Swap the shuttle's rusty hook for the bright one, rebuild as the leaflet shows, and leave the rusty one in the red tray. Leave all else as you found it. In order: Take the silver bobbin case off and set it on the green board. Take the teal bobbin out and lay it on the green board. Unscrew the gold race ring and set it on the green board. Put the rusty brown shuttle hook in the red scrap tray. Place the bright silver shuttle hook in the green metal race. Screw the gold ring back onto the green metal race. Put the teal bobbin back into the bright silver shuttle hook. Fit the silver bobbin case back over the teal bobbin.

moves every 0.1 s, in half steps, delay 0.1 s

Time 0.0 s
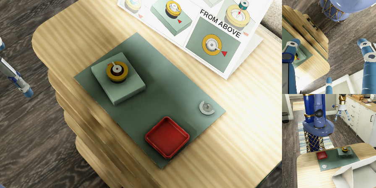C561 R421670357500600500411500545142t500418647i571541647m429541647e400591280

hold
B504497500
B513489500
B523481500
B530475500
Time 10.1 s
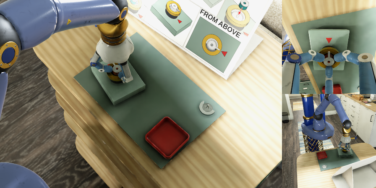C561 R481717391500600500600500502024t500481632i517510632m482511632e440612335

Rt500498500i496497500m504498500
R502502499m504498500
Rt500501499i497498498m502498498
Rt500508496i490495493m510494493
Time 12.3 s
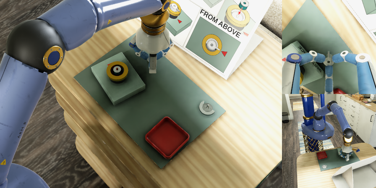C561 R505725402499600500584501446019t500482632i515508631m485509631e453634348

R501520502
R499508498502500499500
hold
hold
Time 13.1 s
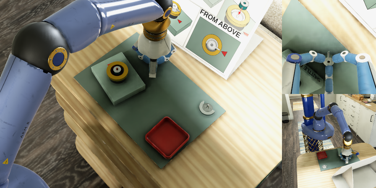C561 R506729403500600501582501442019t500482632i515508631m485509631e453634348

Rt500498500i502501500m498501500
R500496500t500498500i502501500m498501500
R500490500t500497500i502502500m498501500
R500480500t500495500i505503500m495503500
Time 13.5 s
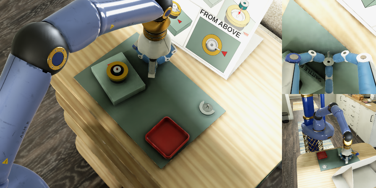C561 R506728403500600501580501440024t500479632i517509632m483510632e453634348

R497470500500502500500
R481462490500514500500i503502501m496502501
R459454480500528500500t500499501
R435452469500538500500
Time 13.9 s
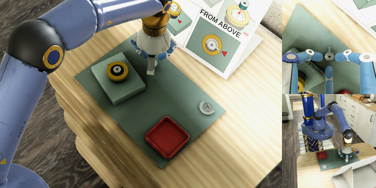C561 R504723402500600501577501437033t500475632i521512632m479512632e451630347

R422452462498546501500
R418462461498550501500
R426476467498548501500
R446494475498542501500
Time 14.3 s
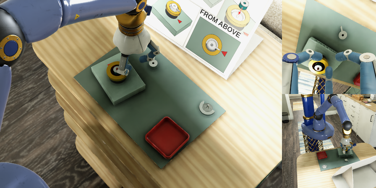C561 R488713394501600502550501414034t500475633i521512633m478512633e435614339

R464506484497536503500
R485508492497522503500
hold
R500500500
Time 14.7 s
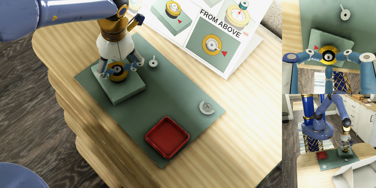C561 R481713391500600501531501405034t500475633i521512633m478512633e432612338

hold
R500502500t500504500i497498500m502499500
R499512498t500506500i496497500m504498500
R497520500499500498500i495497500
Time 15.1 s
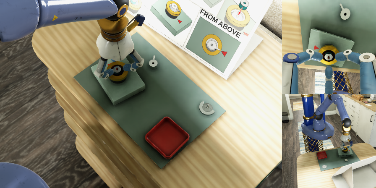C561 R481714391500600501531501405029t500478633i519511633m480512633e432613338

R497520500t500504500i495497500m504498500
R500514500t500503500i495497500m504498500
R500506500t500503500i495497500m504498500
R500502500t500504500i495497500m504497500
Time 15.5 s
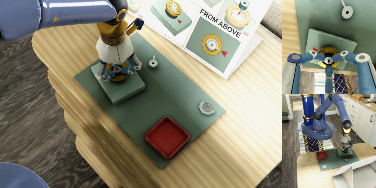C561 R481717391500600500531500405020t500482633i514508633m484510633e432614340

Rt500501500i499500500m504497500
Rt500499499m504497500
Rt500502498i496498497m502499498
Rt500504498i494496496m504498497
R500494500
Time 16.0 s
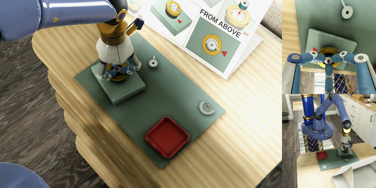C561 R481717391500600500531500405016t500483632i513507633m487507633e432614340

R499486498
R499472498
R500462494500502500500i494497496m504498497
R508470469500514500500t500504497i493496496m505497497
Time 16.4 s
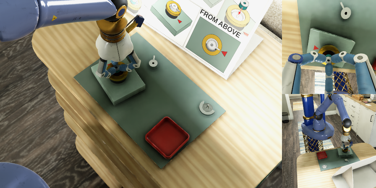C561 R481712390500600500530500405014t500484633i512507632m487507632e431612338

R517490440500528500500t500505497m506497496
R524516418500540500500i492495495m506496496
R524534409500550500500t500506496m507496495
R523546411498554501500t500507496i491495494m508496495
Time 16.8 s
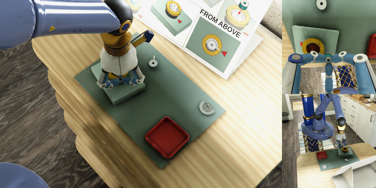C561 R485714375500600501503501400014t500484633i512507633m487507632e431607332

R521550421498552501500t500507495i490494493m509495494
R518550439499546498500t500508495i489494492
R510544460499536498500i489493492m510494493
R504534480499522498500t500509494i488493491m511494492
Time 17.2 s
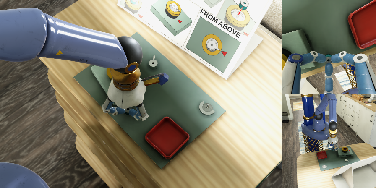C561 R489724363500600501473501404014t500484633i512507633m487507632e434608332

R502524493t500508495i489493492m509494493
R500512500500500500500t500506496i491495494m508496495
hold
Rt500507495i490494493m508495494
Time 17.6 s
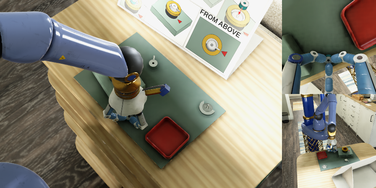C561 R489728361500600500468500405014t500484633i512507633m487507632e435610334

Rt500506496i491494494m507495495
R500502500t500505497i493496495m506496496
R500504500500506500500t500502499i498498499m502499499
R500504500500510500500t500499500i501500500m499500500
Rt500498500i501501500m499501500
Rt500497500i502501500m498501500
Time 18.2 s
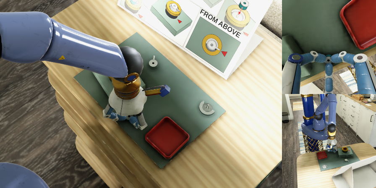C561 R489728361500600500464501407014t500484632i512507633m487508632e435610334

R500498500t500497500i503502500m497502500
R500490500t500495500i507504500m494503500
R500478500t500490501i511507500m490506500
R498468504500502500500t500486502i514508502m487508503
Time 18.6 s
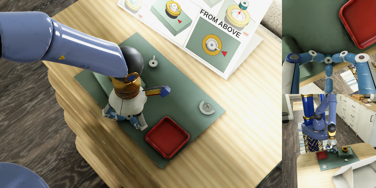C561 R489727361500600500463500407024t500479632i517509633m483510632e434609334

R494456524500506500500t500486507i516509509m484509510
R488446547500512500500t500488509i512507510
R480444574498518501500t500493507m492504507
R477448592498522501500t500496504
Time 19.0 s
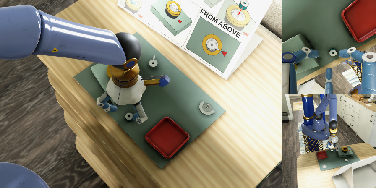C561 R488719366501600501459501409058t500464639i532518640m468519640e431608332

R475462596500522500500t500497501
R476474591500522500500t500499501
R483492568501520502500t500499500
R490506543501516502500
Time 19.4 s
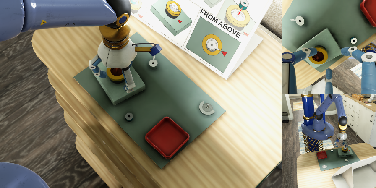C561 R483710385501600500445500416065t500459643i535520643m465520642e425612339

R496508520
R497504505
hold
hold
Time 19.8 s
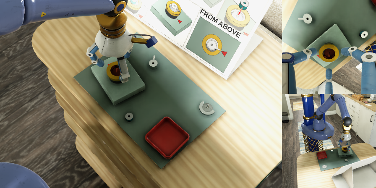C561 R481711391500600500439500421065t500459643i535520643m465520642e425615342

R500520500
R501538502
R501540502
R500530500
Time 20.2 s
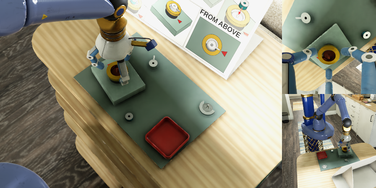C561 R481715391500600500439500421065t500459643i535520643m465520642e426616343

R499516498
hold
hold
hold
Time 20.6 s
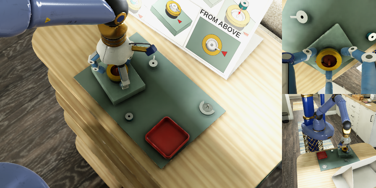C561 R481719391500600500439500420065t500459643i535520643m465520642e426618345

R500500500500496497500t500504495i496498494m505498494
R503500500499492498500t500505494
R500500500500492500500t500505493i496498494m504498494
R500500500t500503496i496498494m504498494
Rt500502499i500500499m500500501
